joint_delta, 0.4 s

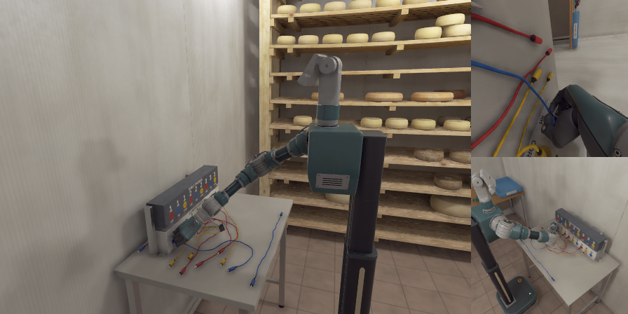R joints 57 24 -94 68 29 -10 -18, 658 13 31, 71 -5 -71, 7 100 0, 0, tips 20 38 106, 19 57 107, 6 43 74, -10 41 66, -21 39 59. Torso joints 802. Base. Camera 121 1009 733, 24 -93 -27, -97 -25 -2

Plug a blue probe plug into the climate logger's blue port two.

R507496495490506504500501t499509495i501492496m500500497r500500497l500500497 B500500500
